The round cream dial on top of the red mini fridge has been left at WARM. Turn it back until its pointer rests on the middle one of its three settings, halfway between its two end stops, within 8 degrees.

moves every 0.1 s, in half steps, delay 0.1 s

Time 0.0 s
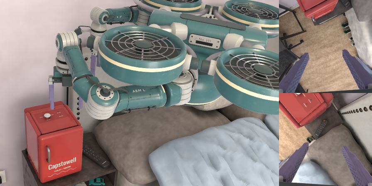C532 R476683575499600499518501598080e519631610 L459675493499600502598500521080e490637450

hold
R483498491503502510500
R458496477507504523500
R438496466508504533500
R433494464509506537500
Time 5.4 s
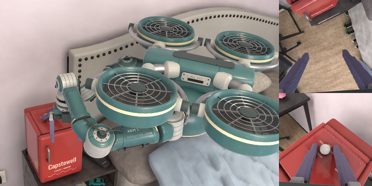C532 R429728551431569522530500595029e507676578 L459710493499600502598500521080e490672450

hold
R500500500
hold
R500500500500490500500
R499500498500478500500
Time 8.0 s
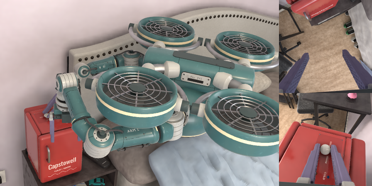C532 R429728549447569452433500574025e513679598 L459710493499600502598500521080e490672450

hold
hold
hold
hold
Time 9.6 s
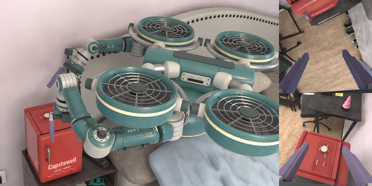C532 R436702556447569452433500574080e518665608 L459710493499600502598500521080e490672450

hold
hold
hold
hold
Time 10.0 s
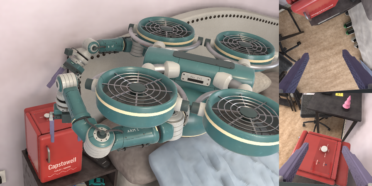C532 R436702556447569452433500574080e518665608 L459710493499600502598500521080e490672450

hold
hold
hold
hold
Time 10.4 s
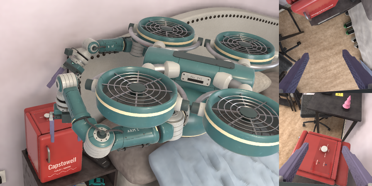C532 R436702556447569452433500574080e518665608 L459710493499600502598500521080e490672450

done
